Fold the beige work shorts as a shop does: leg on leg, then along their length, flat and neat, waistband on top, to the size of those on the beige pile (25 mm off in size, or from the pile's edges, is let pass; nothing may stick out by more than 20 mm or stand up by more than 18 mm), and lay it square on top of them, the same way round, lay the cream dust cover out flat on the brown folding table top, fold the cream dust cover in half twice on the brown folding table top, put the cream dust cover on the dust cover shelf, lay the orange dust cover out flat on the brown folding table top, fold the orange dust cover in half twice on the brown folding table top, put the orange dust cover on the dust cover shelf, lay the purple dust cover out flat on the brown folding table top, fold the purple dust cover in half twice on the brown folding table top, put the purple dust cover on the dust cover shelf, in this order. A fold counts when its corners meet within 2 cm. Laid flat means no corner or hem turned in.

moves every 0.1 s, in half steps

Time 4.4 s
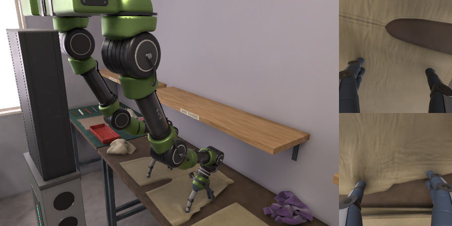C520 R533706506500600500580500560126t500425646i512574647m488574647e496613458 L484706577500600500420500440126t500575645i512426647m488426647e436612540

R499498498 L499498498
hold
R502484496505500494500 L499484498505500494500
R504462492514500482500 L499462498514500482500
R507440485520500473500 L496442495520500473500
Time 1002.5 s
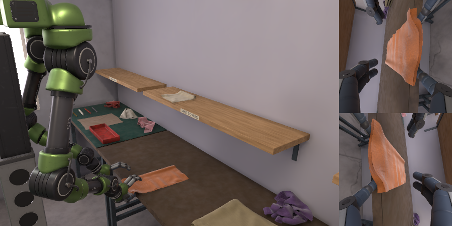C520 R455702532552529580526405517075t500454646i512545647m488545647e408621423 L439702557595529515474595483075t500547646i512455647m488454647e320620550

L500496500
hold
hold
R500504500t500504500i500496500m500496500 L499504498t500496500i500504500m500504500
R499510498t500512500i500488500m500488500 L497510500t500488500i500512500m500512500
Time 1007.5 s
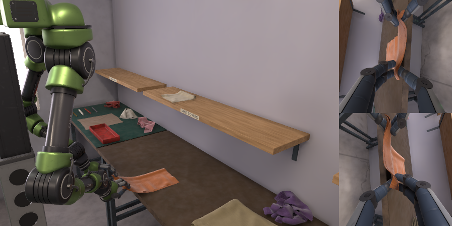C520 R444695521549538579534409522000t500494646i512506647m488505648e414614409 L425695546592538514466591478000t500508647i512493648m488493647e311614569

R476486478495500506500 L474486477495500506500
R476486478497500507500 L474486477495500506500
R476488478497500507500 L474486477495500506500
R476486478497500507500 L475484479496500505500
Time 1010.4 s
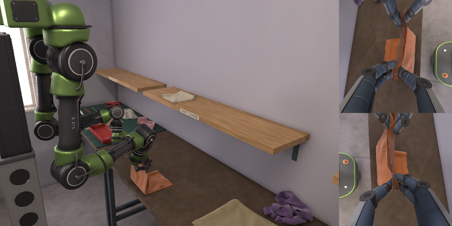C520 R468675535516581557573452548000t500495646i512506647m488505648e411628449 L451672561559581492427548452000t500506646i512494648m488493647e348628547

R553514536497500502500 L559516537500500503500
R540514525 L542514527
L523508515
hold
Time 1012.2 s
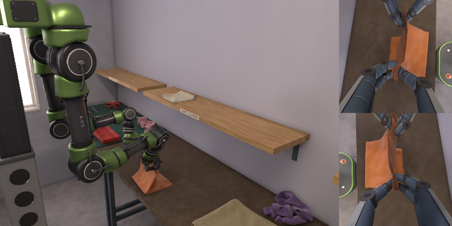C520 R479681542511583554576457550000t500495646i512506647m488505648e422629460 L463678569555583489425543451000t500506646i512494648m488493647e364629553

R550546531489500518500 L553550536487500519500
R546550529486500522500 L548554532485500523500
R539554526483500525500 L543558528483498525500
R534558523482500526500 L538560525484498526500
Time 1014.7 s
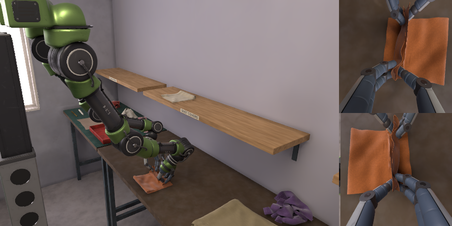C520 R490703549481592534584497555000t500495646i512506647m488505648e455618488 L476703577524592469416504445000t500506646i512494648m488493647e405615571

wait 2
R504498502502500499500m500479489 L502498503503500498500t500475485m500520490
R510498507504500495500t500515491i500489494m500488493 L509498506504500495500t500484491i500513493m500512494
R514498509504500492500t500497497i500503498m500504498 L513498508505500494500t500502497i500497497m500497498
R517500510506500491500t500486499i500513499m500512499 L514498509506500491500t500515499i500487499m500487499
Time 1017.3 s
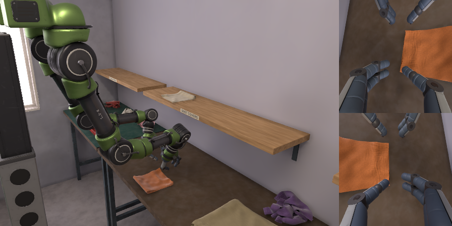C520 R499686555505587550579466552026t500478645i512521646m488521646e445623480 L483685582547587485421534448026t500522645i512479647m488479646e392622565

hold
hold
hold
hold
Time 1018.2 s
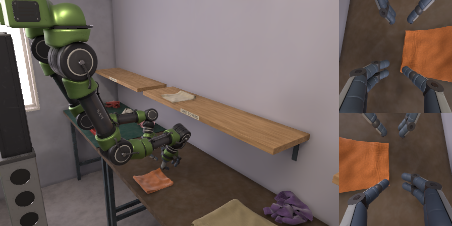C520 R499686555505586550578465551030t500476645i512523646m488523646e444624480 L483685581548587485421534449030t500524645i512478647m488477646e391623565

R415504448511500482500t500476500i500524500m500524500 L418506445513500481500t500524500i500475500m500476500
R405502440515500479500t500476500i500525500m500525500 L408504438514500478500t500524500i500475500m500475500
R405502440515500479500m500517500 L405502438514500478500m500483500
R405508440515500479500 L408506438514500478500
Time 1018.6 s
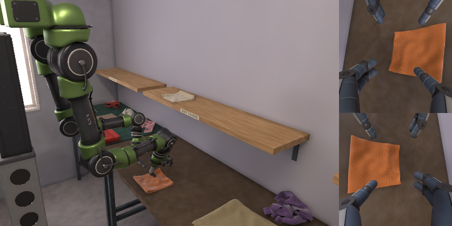C520 R485687547514582556574454549084t500449646i512550647m488550647e428629466 L470686573557582491426546451084t500551646i512450647m488450647e371628555

R405512440515500477500 L407512436515500477500
R403516437517500475500 L404518436517500475500
R399518435518500474500t500499500 L399520432517500473500
R401524436518500474500 L399524435517500473500
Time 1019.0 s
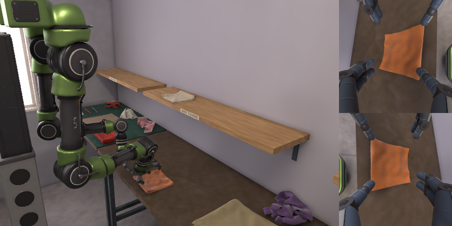C520 R471689538524575562568441544090t500446646i512553647m488552647e410628448 L456689563567574498433559456090t500554645i512447647m488447647e348628548

R420550447517500473500 L416550445517500473500
R441580463519500472500 L437580461517500473500
R460606475517500473500 L457606474517500473500
R472614481518500474500 L469614481517500475500
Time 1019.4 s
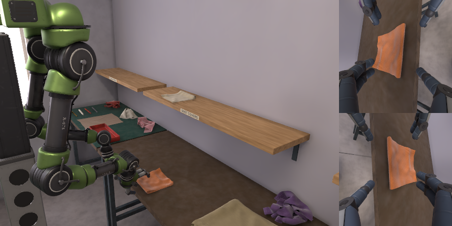C520 R460699531534564569558428538090t500446646i512553647m488553647e402624435 L445699556577564505442573462090t500554645i512447647m488447647e331625546

R489592491 L485592493511500482500
R504564499507500490500 L502562503
R517538510 L518538514
R523528515 L525526517
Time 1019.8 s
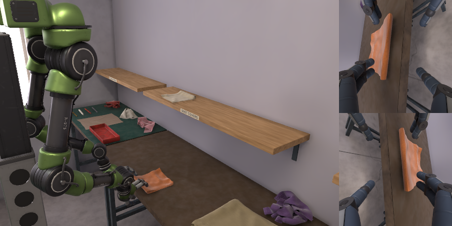C520 R460711531539557572552422534090t500446646i512553647m488553647e403624435 L444711556582557508449579466090t500554645i512447647m488447647e332625547

R525520517 L527520517
R523516515 L527514517
R522512514 L525512517
R518512511 L522512516
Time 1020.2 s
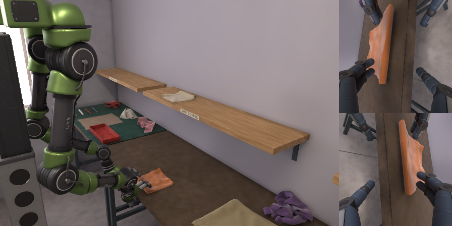C520 R464714533539557572552421534090t500446646i512553647m488553647e405626439 L449714558582557507449579466090t500554645i512447647m488447647e338626547

R513514508 L515514511
R508516504 L509516506
R503518500 L504518502
R500518500 L500520500
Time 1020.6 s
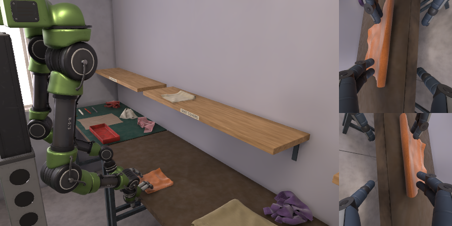C520 R465717534539557572552422534090t500446646i512553647m488553647e407627442 L451716560582557507449579466090t500554645i512447647m488447647e341627547

R500512500
hold
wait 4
R500500500
hold
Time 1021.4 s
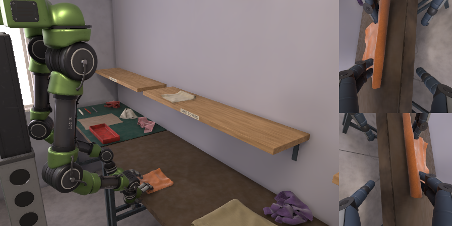C520 R465718534539557572552421534090t500446646i512553647m488553647e407627442 L451718560582557508448579466090t500554645i512447647m488447647e342627548

hold
R495500496 L492500496
R488500494 L487500492
R483500490 L482500489
R481500487 L481498487
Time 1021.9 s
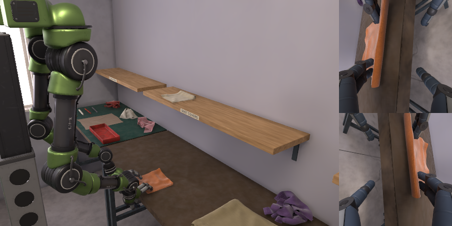C520 R464718534539557572552422534090t500446646i512553647m488553647e407627442 L449718559582557508449579466090t500554645i512447647m488447647e341627548

R481500487 L478500486
R481500487 L478500486
R481500487 L479500485
R481500487 L481500487
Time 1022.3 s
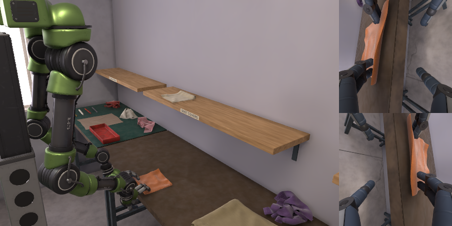C520 R461718532539557572552421534090t500446646i512553647m488553647e406626439 L446718557582557508449579466090t500554645i512447647m488447646e338626548

L485500489
hold
hold
hold
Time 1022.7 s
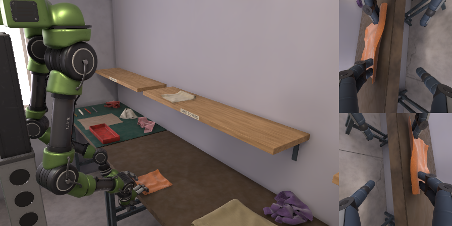C520 R460718531539557572552421534091t500446646i512553647m488554646e405625438 L444718556582557508449579466090t500554645i512447647m488446646e336626548

hold
R503498500 L501500502m500501500
R505498504m500498500 L504500502
R509498506 L505500504
R511500509m500499500 L508500504
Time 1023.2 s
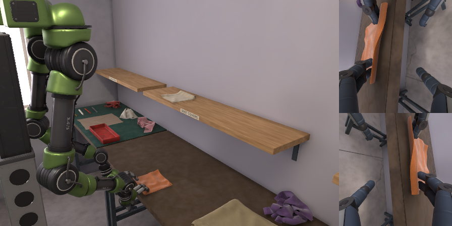C520 R461718531539557572552421534090t500446646i512553647m488553646e405626438 L445718556582557508449579466090t500554645i512447647m488447646e336626548

R513500508 L508500504
R513500508 L508500504
R509500506
hold
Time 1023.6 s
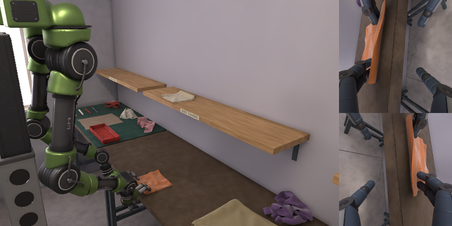C520 R463718532539557572552421534090t500446646i512553647m488553646e406626440 L446718557582557508449579466090t500554645i512447647m488447646e337626548

Rm500501500
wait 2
R500502500 L500502500
R500506500 L500504500
R500508500 L500508500
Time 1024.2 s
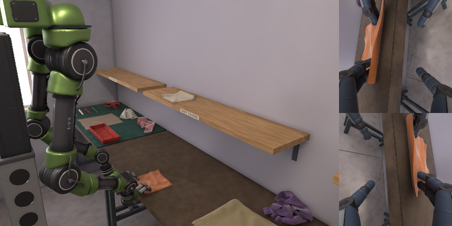C520 R463719533539557572552421534091t500446646i512553647m488554646e406626440 L446719557582557508449579466090t500554645i512447647m488446646e338627548

R499508498m500499500
R495506496 L496506498
R491506494m500497501 L491504494m500502501
R490504493m500496501 L488504494m500503501
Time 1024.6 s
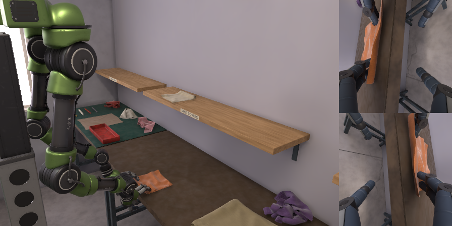C520 R462720532539557572552421534093t500446646i512553647m488557646e406626440 L446719556582556508449579466092t500554645i512446647m488444646e338627548

R489502491m500494501 L487504492m500504501
R486502491m500492501 L486502491i500501500m500505501
R486502491i500499500m500491501 L486502491m500506501
Rm500490501 L487502492i500502499m500507501
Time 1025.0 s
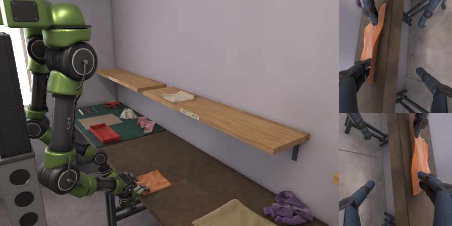C520 R460720531540557572552421533093t500446646i512554647m488558646e406626439 L444719555582557508449579466093t500554645i512446647m488443646e336626548

R493500493 Lm500508501
Rm500489501 Lm500509501
Ri500498500m500488501 Li500502500m500510501
Rm500488501
R496504498m500488501 Li500502501m500511501
Rm500488501 Lm500512501
R494504495m500487501 L492502496
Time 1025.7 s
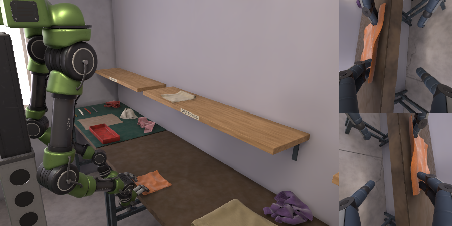C520 R460719531540556572552421533092t500446646i512553646m488556646e406626438 L444719555582556508449579466092t500554645i512447646m488444646e336626548

R489504491 L488502494m500513500
R485504489m500486501 L484502492i500502500
R482504489 L483504490m500513500
R483504487m500485501 L480504490i500502500
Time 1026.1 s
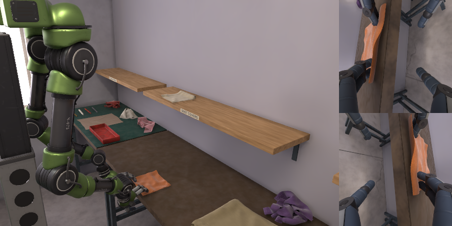C520 R459719530540556572551421533092t500446646i512553646m488556646e405625437 L442719554582556508449579466090t500554645i512447647m488445646e334626548

R483504487 L480506490m500513501
R483504487m500484501 L479506488
R483504487i500499501 L482506489
Rm500483501 L484504492m500514501
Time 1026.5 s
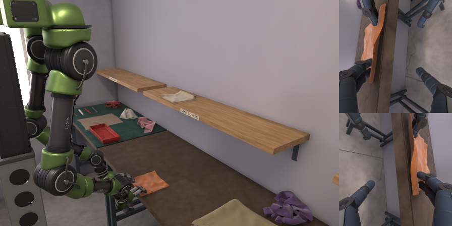C520 R457719529540556572551421533091t500446646i512553647m488555646e405625435 L440719553582556508449579466091t500554645i512447647m488445646e332625549

R490504493
Rm500482501 Lm500515501
Li500501500m500515501
Ri500500499m500482500 Lm500515501
hold
R494506495m500482500 L493506497m500516500
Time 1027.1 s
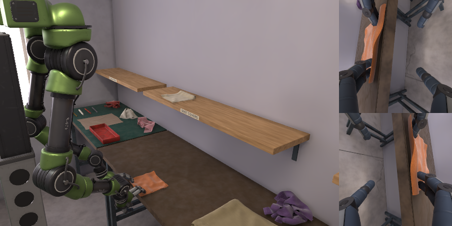C520 R456719528540556573551421533091t500446646i512553647m488554647e404625434 L439719552582556508449579466090t500554645i512448647m488446646e332625549

R490506493m500482500 L488506494
R485506489 L484506492
R482506486 L479506488
R478506484m500481500 L478506486i500500501
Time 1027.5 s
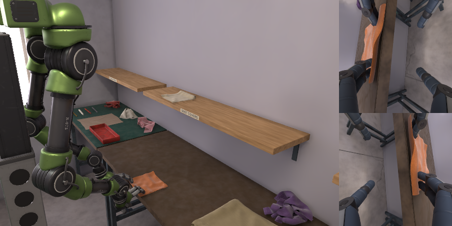C520 R455719528540556573551421533091t500446646i512553646m488554647e404624433 L438719552582556508449579466090t500554645i512447647m488446646e331625550

R478506484 L478506486m500517501
R478506484 L479506488
R482506486 L483506490i500501500
Lm500518500
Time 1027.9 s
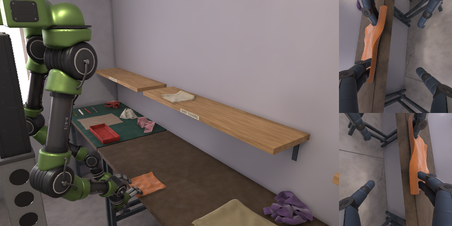C520 R452719526540556573551421533091t500446646i512553646m488554647e404623431 L436719550582556508449579466091t500554645i512447647m488445646e329624551

R493506493m500480500 Li500501499
hold
Lm500518500
Lm500519501
R496504495 L494504499
R498494497 L494492499
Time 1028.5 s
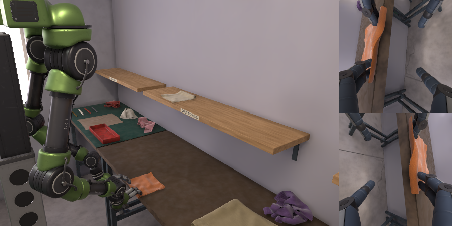C520 R452719526540556573551421533091t500446646i512553646m488554647e404623430 L436719550583556508449579466090t500554645i512447646m488446647e328624551

R499480498498500504500 L496478501498500504500
R502468499m500481499 L497468502
R504462502496500505500m500485499 L502462503498500504500
R517466510496500505500m500492500 L515466511496500505500m500507499
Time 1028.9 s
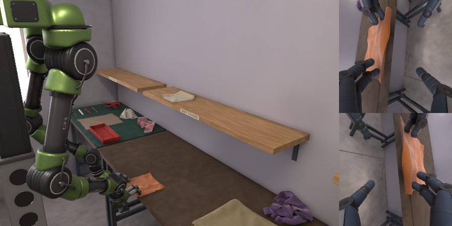C520 R452715526539557572552422534083t500446646i512553646m488538646e403623429 L435715550582557507448578466083t500554645i512447646m488461647e326623550

R530474520495500506500m500501501 L530474520495500506500m500495500
R542480527496500508500m500513501 L543480528496500508500m500486499
R546488529496500508500m500516500 L548484532496500508500m500485499
R543496528496500508500 L548494532494500509500
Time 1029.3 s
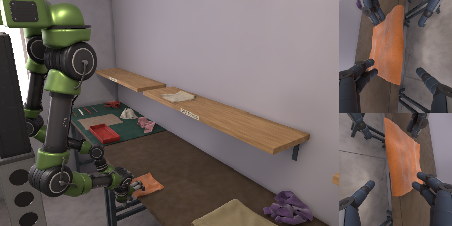C520 R457712529537561571555425536087t500446646i512553646m488546647e402624434 L441711553579560506445576464087t500554645i512447646m488452647e330624548

R539504526494500509500m500507499 L544504530494500509500m500495500
R538510525493500507500 L543510528494500509500
R535512524495500506500 L539512526495500506500
R525516517496500505500m500501500 L528516519496500505500
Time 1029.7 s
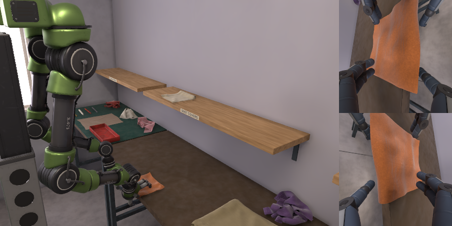C520 R463713533534564569558428538090t500446646i512553646m488552646e406626441 L448712558577564504442572462090t500554645i512447646m488447647e339627547

R514518509 L515520511
R504522502 L505522504
R500522500 L500520500
L499514498
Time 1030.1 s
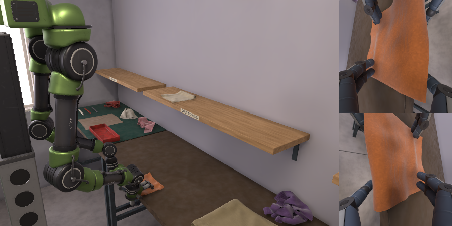C520 R465716534533565568559429539090t500446646i512553646m488553646e408627444 L450716559576565503441571461090t500554645i512447646m488447647e343628547

hold
hold
hold
hold
R504500502 L501500502
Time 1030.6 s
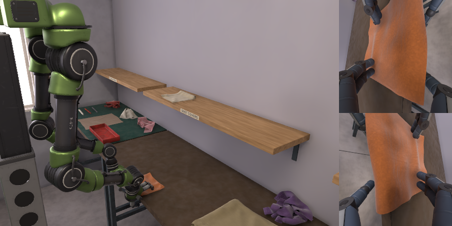C520 R465717534533565568559429539090t500446646i512553646m488553646e408627445 L450717559576565503441571461090t500554645i512447646m488447647e343628547

R508500504
R510500507 L504500502
R510500507 L505500504
R510500507 L505500504
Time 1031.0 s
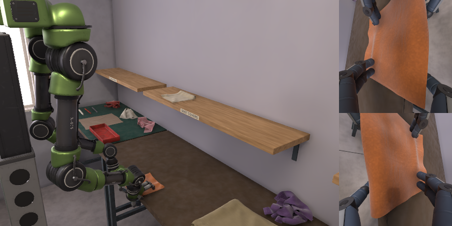C520 R467717535533565568559429539090t500446646i512553646m488553646e409628446 L450717560576565503441571461090t500554645i512447646m488447647e344628548

R510500507 L505500504
R510498507m500499501 L505500504
R510498507 L505498504
R509498506
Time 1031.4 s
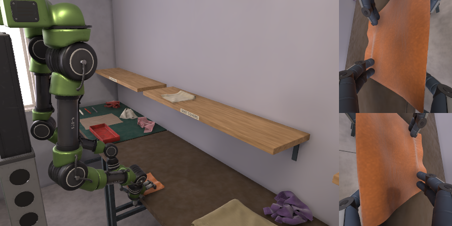C520 R468717536533565568559429539090t500446646i512553646m488553647e410628447 L451717560576565503441571461090t500554645i512447646m488447647e345628548

R505500504m500499500
hold
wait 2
R498500501 L500500500
R498500504 L500500503
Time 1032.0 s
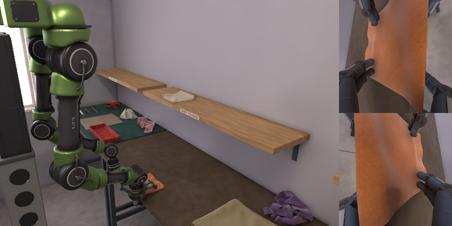C520 R469717537533565568559429539090t500446646i512553646m488553647e411628448 L451717560576565503441571461090t500554645i512447646m488447647e345628548

R497500507 L498500504
R497500507 L498500504
R499500506
hold
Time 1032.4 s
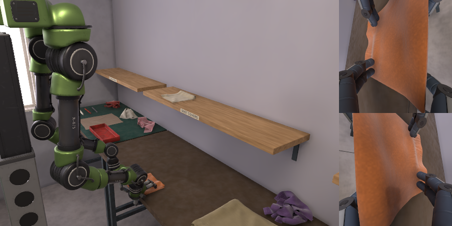C520 R469717538533565568559429539090t500446646i512553646m488553647e411628448 L451717561576565503441571461090t500554645i512447646m488447647e345628548

hold
hold
R498502501m500499500 L498502501
R498504501m500499499 L498506501
R497508500 L497508500
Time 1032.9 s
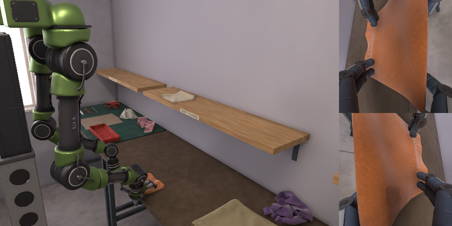C520 R469717538533565568559429539091t500446646i512553646m488554646e411628448 L451717561576565503441571461090t500554645i512447646m488447647e346628548

R499510498 L497508500
R495508496 L494506495m500501500
R493506493m500496501 L490506493
R489504491m500494502 L485504489
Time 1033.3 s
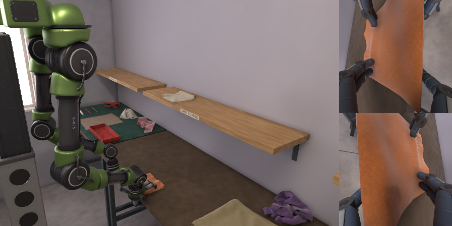C520 R468718538533565569559429539093t500446646i512553646m488558645e411628448 L451718561576565504441571461092t500554645i512447646m488443646e345628548

R486502491m500493502 L482502489m500505501
R485502489m500491502 L481500487
R482502489m500490501 L481500487m500508501
R483502487m500489501 L478502486
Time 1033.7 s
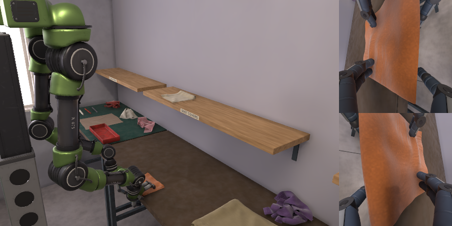C520 R466718536533565569559429539093t500446646i512553646m488558646e410628447 L448718559576565504441571461092t500554645i512447646m488443646e343628547

R485500489m500487501 L479500488m500509501
R489492491m500487501 L486492491500500500500m500510501
R494482495500500500500m500486501 L494482495502500499500
R496474498 L498472497m500510501
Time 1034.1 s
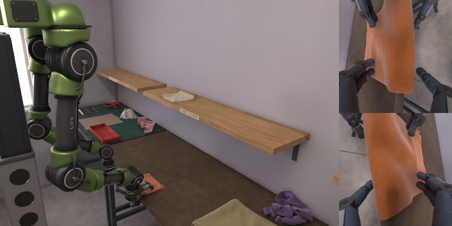C520 R465717535533565569559429539089t500446646i512553646m488551647e409627445 L446717558576565504441571462089t500554645i512447646m488449647e340627547

R499470498502500499500m500490501 L500468500500500497500
R500476500 L500474500m500499500
R500484500m500505500 Lm500495499
Rm500508500
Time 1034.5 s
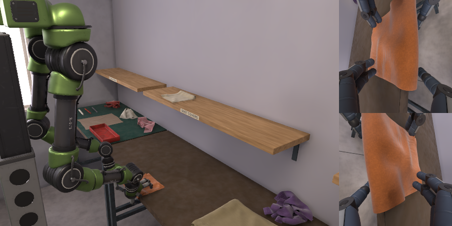C520 R465713535534564569559429538087t500446646i512553646m488546647e408627443 L446713558577564504442572462088t500554645i512447646m488450647e338627547

Rm500508499 L500498500
Rm500505499 Lm500498500
hold
R499500498
R496508498 L499506498
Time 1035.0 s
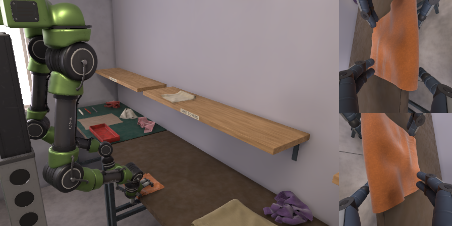C520 R465713535534564569559428538090t500446646i512553646m488553646e408627443 L446713558577564504442572462090t500554645i512447646m488447647e338627546

R495516496498500501500 L498514497500500503500
R493522497 L498520497
R495522496 L498522497
R500516500498500501500 L501518502
